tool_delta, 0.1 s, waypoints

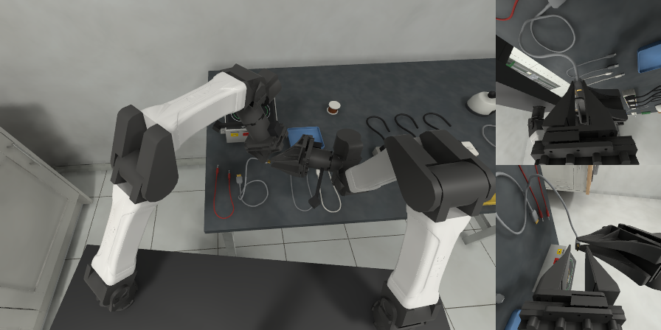R 76 564 377, -94 12 33, -11 -99 6, 24. L 42 561 391, 46 86 -20, 37 2 93, 14. Camera 693, 0 84 55, 100 0 0

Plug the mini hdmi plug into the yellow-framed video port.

R499501503500500500500 L500501500499500499490
